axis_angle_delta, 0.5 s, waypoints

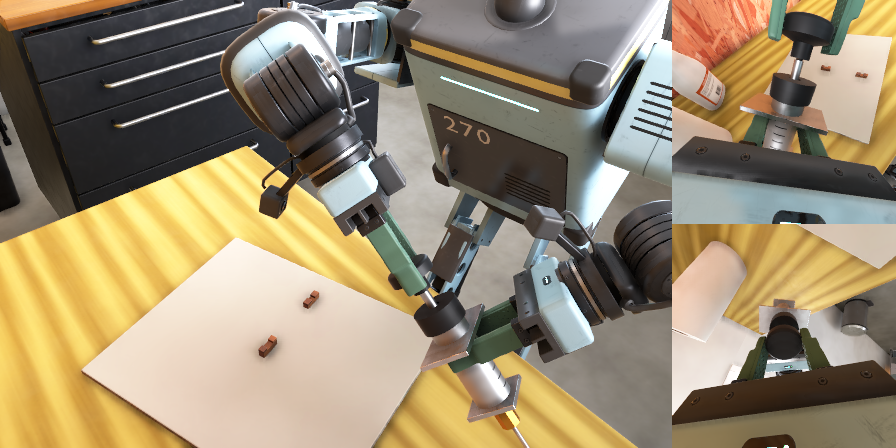R 581 154 237, -4 70 -72, -74 -50 -44, 44. L 577 219 170, 57 -59 -58, -82 -42 -38, 38. Base. Camera 947 381 648, -58 -51 -63, -66 75 -1

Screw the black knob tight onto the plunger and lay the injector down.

right position: 0.1 0.0 0.1; rotation: -0.04 0.70 -0.72 61.8; gripper: 3.9
left position: 0.0 0.0 0.1; rotation: -0.92 0.15 0.37 0.5; gripper: 2.8
base: 0.0 0.0 0.0
